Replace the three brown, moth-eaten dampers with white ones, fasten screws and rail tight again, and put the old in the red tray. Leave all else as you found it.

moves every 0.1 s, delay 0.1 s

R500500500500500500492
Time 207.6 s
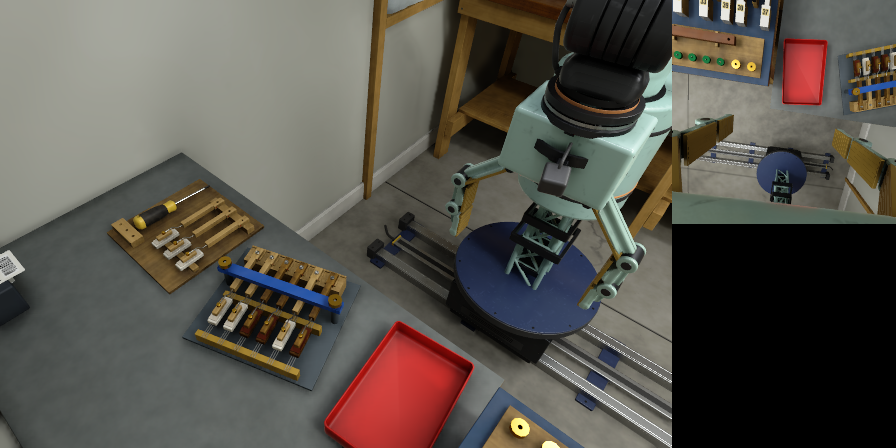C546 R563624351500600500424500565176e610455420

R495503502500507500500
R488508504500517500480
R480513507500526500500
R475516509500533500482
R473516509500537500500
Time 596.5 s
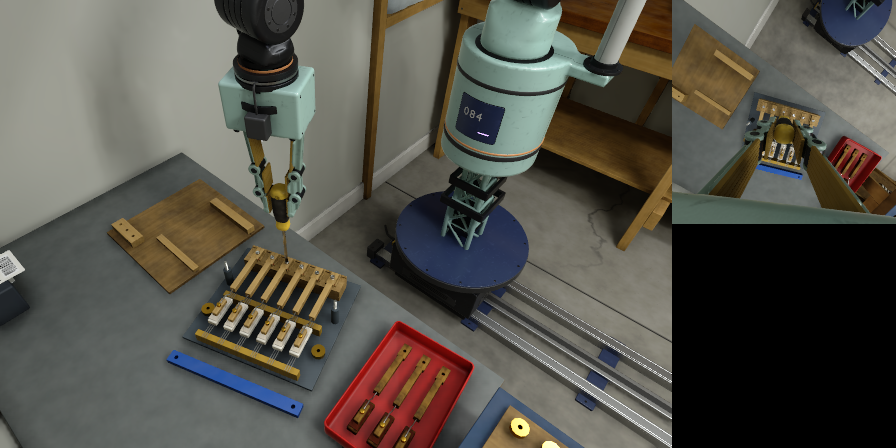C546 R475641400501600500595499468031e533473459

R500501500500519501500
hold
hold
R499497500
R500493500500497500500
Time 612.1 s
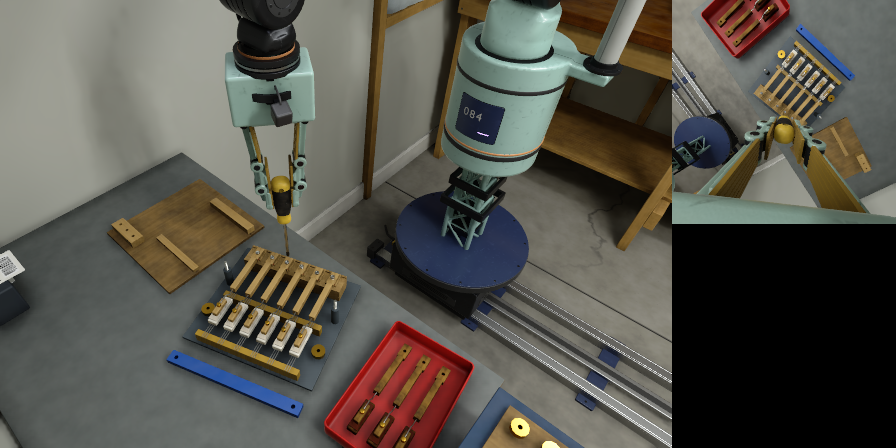C546 R476636399500600500401500483031e536470461

R506498498500462500500
R507498498500462500500
R507498498500462500500
R506499498500462499500
R506500498500462499500
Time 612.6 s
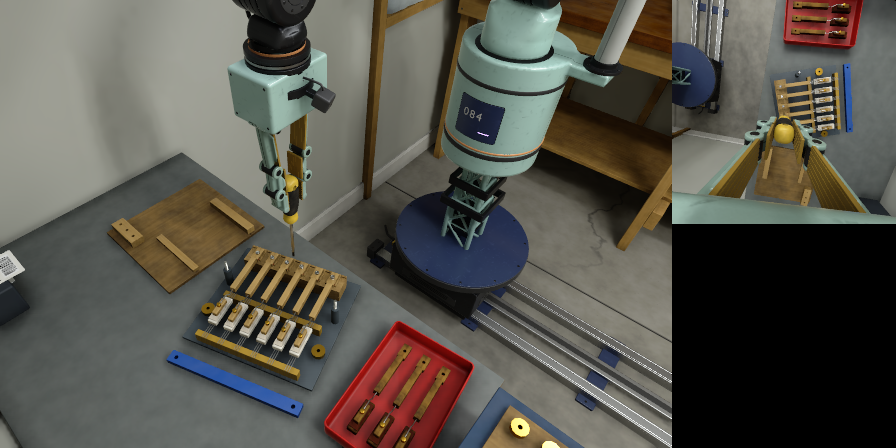C546 R480635398500600500444500417031e539468460

R506500498500462500500
R505501498500462500500
R504502498500463500500
R502504499500462500500
R502505500500463500500
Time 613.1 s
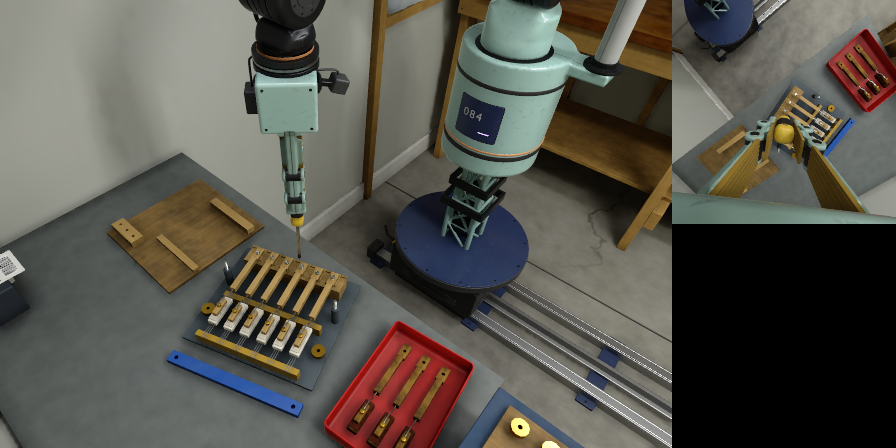C546 R483635397500600500514500401031e540468459

R501506500500471500500
R500506500500480500500
R500504500500489500500
hold
hold
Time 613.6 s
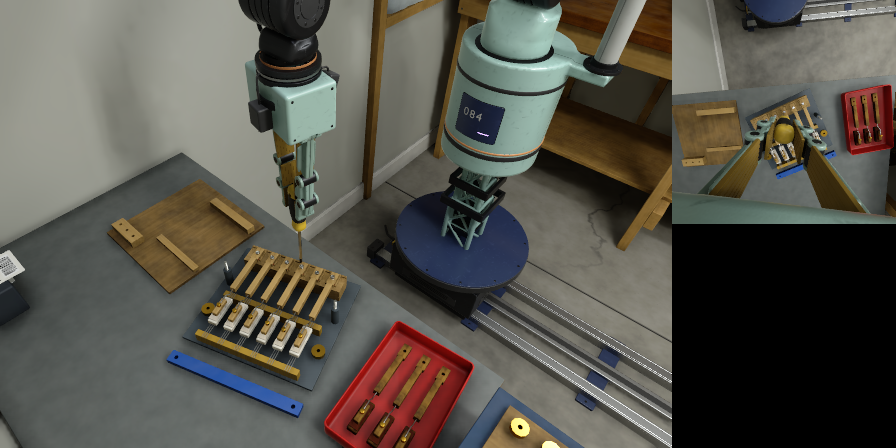C546 R483638397500600501559501419031e539470458

R500499500500500500500
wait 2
R500503500
R500506500499500500500
R500507500
R500506501500503500500
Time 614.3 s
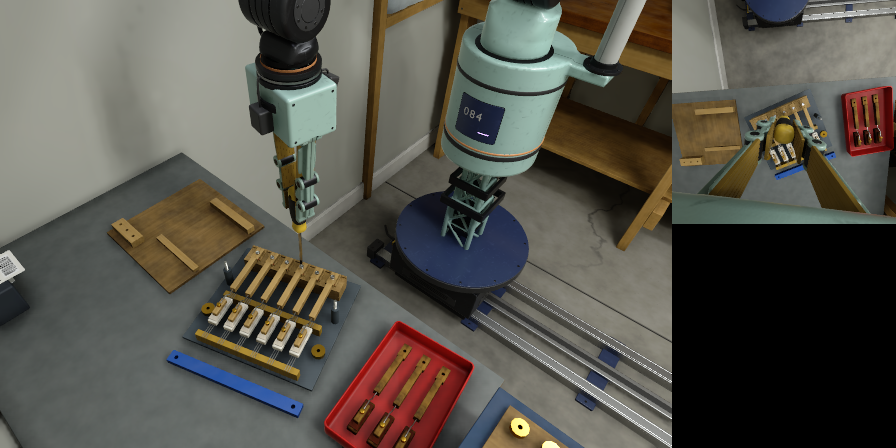C546 R483640397500600500559500419031e539470458

R500503500500517500500
R500502500500532500500
R501502499500539500500
R501502499500541500500
R500502499500541500500
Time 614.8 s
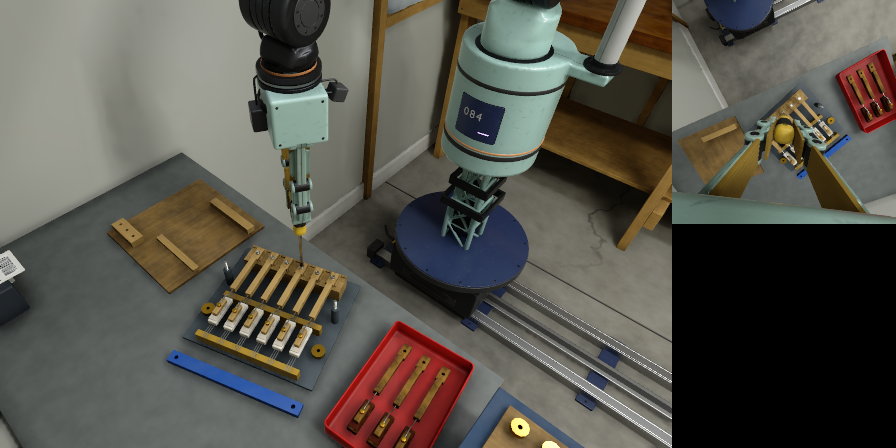C546 R483641397500600500522500402031e538471457

R500502500499540500500
R500502500499540499500
R500502499500540500500
R499502499500541500500
R500502499500541500500
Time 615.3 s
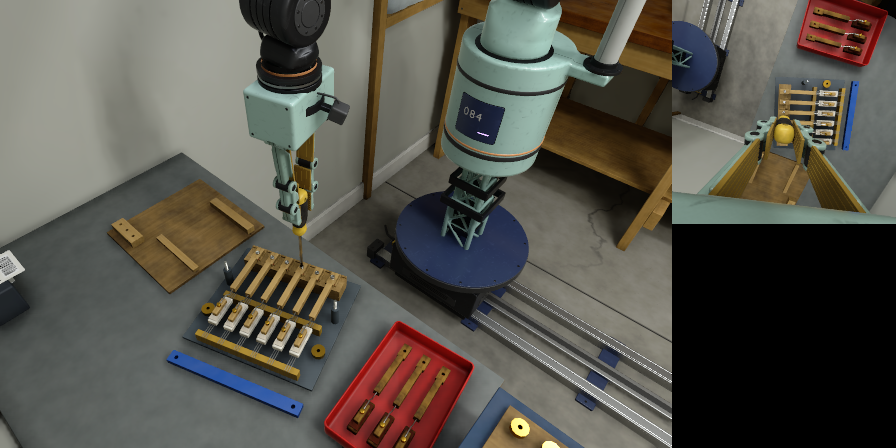C546 R483641397500600500447500415031e538471457

R499502500499540500500
R499502500499540500500
R499502500499540500500
R500502499500540500500
R500502499500541500500
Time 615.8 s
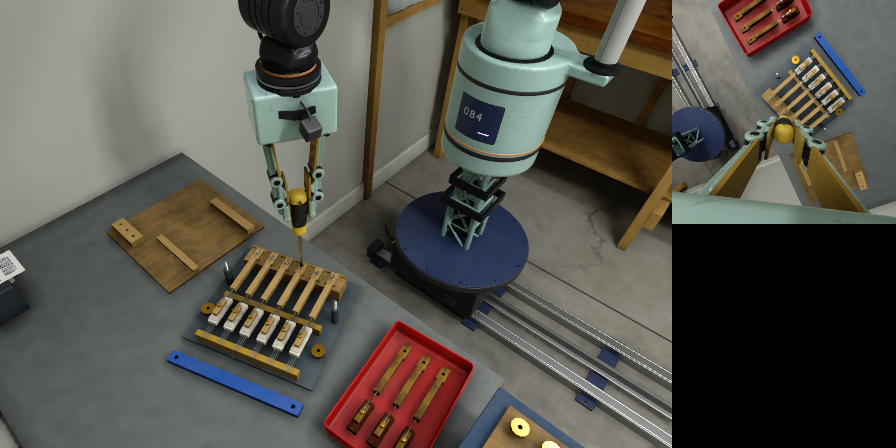C546 R483641397500600500403500477031e538471457

R500502500500541500500
R499502501499540500500
R499502500499540500500
R499502500500541500500
R500502499500541500500
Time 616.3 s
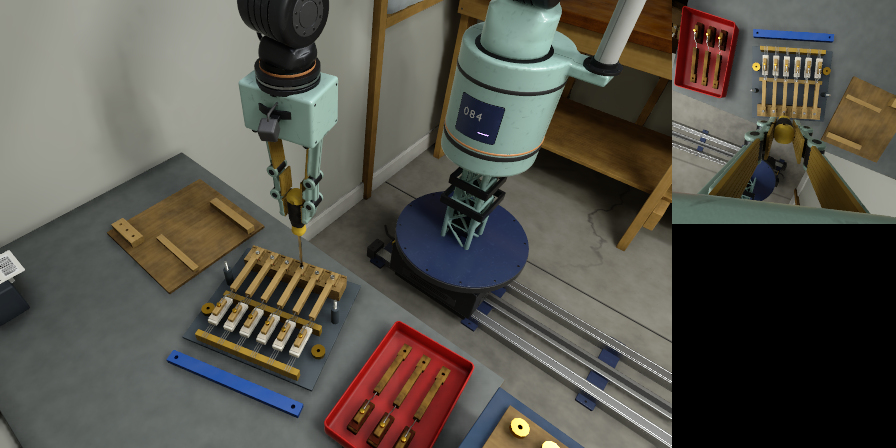C546 R483641397500600500414500552031e538471457

R500502500500540500500
R500502500500540501500
R499502500500541500500
R499502500500541500500
R500502501499540500500
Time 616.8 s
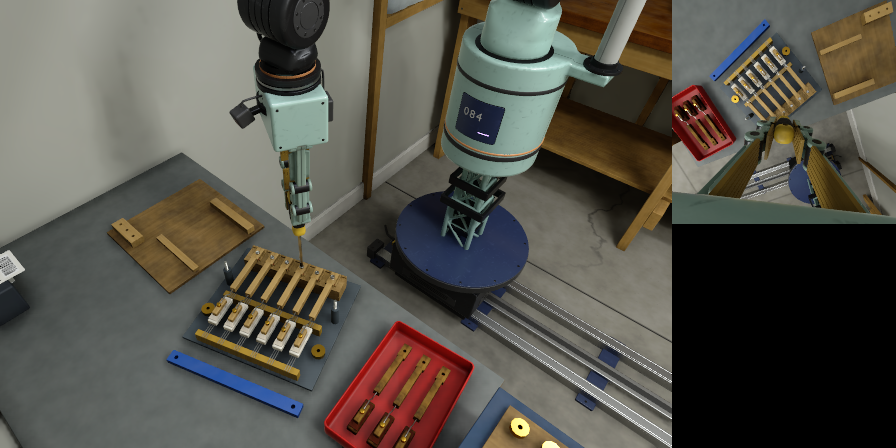C546 R483641397500600501476499597031e538471457

R501502501499540501500
R500502500500541501500
R499502499500541500500
R500502500500540500500
R500502501499540500500
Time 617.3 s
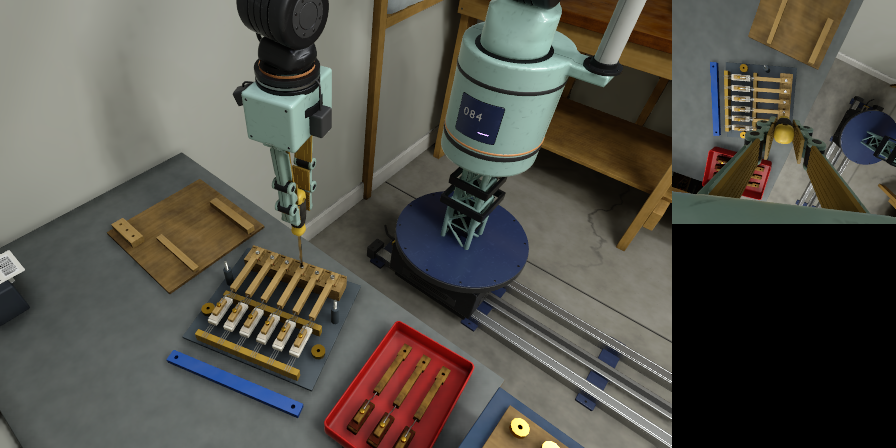C546 R483641397500600501544499590031e538471457

R500502501499541500500
R500502500500541500500
R500502500500540500500
R500502500500540500500
R500502500499541500500
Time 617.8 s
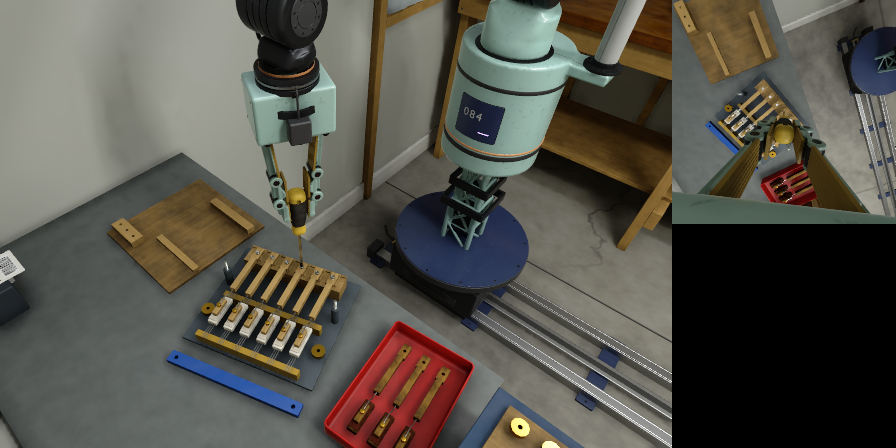C546 R483641397500600500597500526031e538471457

R501502499500541500500
R501502499500540500500
R500502500500535500500
R500502500499520500500
hold
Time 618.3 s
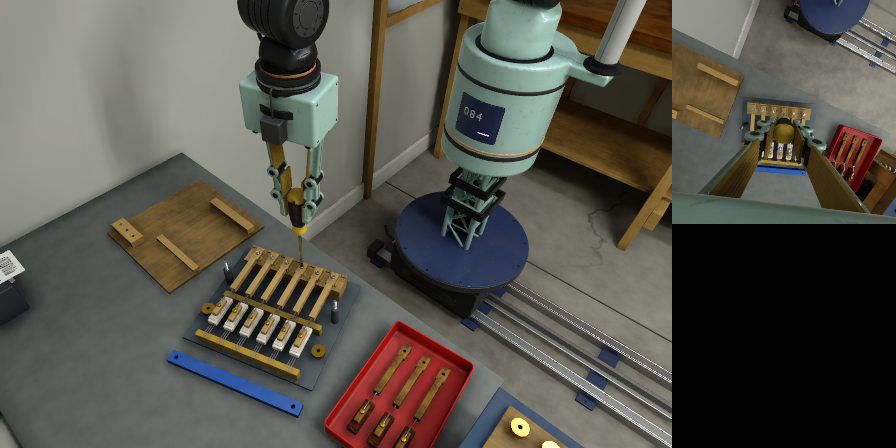C546 R483641397500600500589500454031e538471457

hold
R500497500
R500493500500497500500
R500493500500483500500
R499497499500468500500
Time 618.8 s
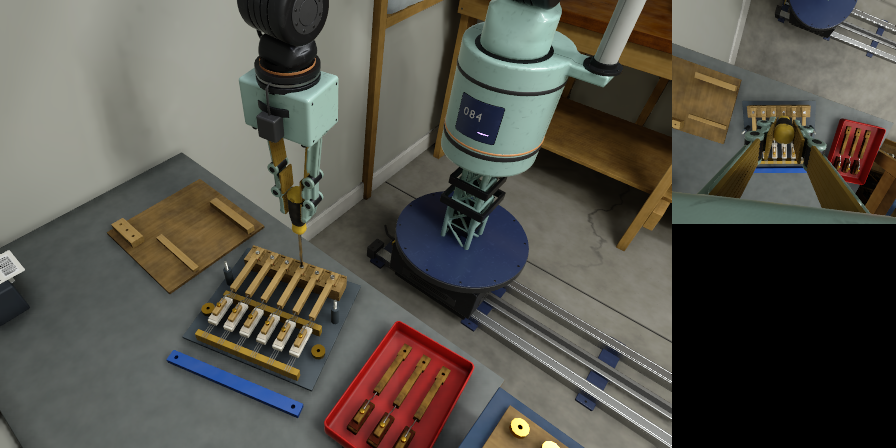C546 R483640397500600500587500451031e538470458

R499500500500461500500
R500500500500460500500
R500500500500461500500
R500500500500461500500
R500500500500460500500
